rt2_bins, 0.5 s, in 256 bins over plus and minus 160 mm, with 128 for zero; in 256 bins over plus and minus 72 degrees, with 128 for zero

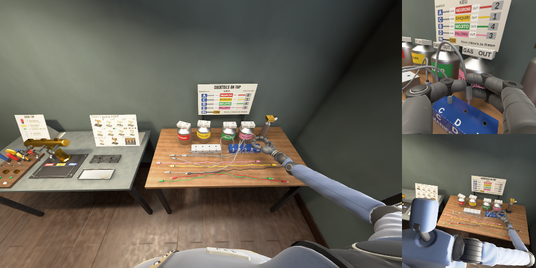R 881 -526 150, 90 41 -11, 42 -91 5, 4, tips 0 -16 158, 15 4 160, -15 16 161. Base. Camera 136 -17 970, 72 -5 -70, -8 -100 -1

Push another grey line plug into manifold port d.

0 141 136 101 134 125 125 255 128 126 129 128 129 129 128 130 129 128 128 128
